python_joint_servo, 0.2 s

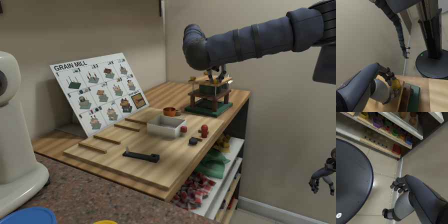R joints -24 12 -7 49 26 -10 -13, 96 -291 487, -37 0 -93, 93 0 -37, 60, tips 15 9 125, 21 84 126, 4 85 125, -12 85 122, -28 87 109. L joints 71 36 -67 86 109 -89 -73, 503 116 1068, 1 -1 -100, 51 86 0, 17, tips 14 -31 124, 24 -66 126, 5 -58 124, -10 -41 57, -22 -41 51. Torso joints 800. Camera -156 956 1308, 71 -61 -35, -65 -76 -1
right.servo_j([-0.417, 0.203, -0.124, 0.864, 0.456, -0.178, -0.222])
right.gripper.move(0.060)
right.move_thumb(0.015, 0.009, 0.125)
right.move_index(0.021, 0.084, 0.126)
right.move_middle(0.004, 0.085, 0.125)
right.move_ring(-0.012, 0.085, 0.122)
right.move_little(-0.028, 0.087, 0.109)
left.servo_j([1.234, 0.629, -1.163, 1.497, 1.901, -1.551, -1.274])
left.gripper.move(0.017)
left.move_thumb(0.014, -0.031, 0.124)
left.move_index(0.024, -0.066, 0.126)
left.move_middle(0.005, -0.058, 0.124)
left.move_ring(-0.010, -0.041, 0.057)
left.move_little(-0.022, -0.041, 0.051)
torso.move(0.800)

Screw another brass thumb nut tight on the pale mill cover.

right.servo_j([-0.417, 0.203, -0.125, 0.864, 0.456, -0.177, -0.222])
right.move_middle(0.004, 0.084, 0.125)
right.move_little(-0.027, 0.087, 0.109)
left.servo_j([1.233, 0.633, -1.166, 1.507, 1.903, -1.558, -1.269])
left.gripper.move(0.018)
left.move_thumb(0.014, -0.030, 0.124)
left.move_index(0.024, -0.069, 0.126)
left.move_middle(0.005, -0.060, 0.124)
left.move_little(-0.021, -0.040, 0.052)
